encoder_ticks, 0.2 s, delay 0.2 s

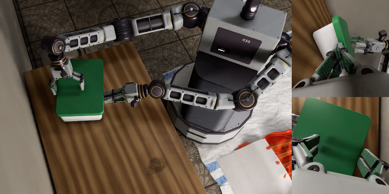R joints 71 57 -24 55 -109 109 -41, 640 -638 116, 26 30 -92, 51 -85 -14, 112. L joints 73 -18 -79 62 -153 23 -48, 593 -474 87, 46 -86 -21, 10 -18 98, 0. Torso joints 76. Camera 1203 -102 1362, -47 -14 -87, -38 92 5
2850,2699,1773,2669,806,3291,1584,112,2882,1844,1149,2749,302,2307,1501,0,76

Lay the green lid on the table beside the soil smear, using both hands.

2857,2698,1765,2669,822,3296,1593,112,2893,1831,1143,2732,313,2301,1502,0,115
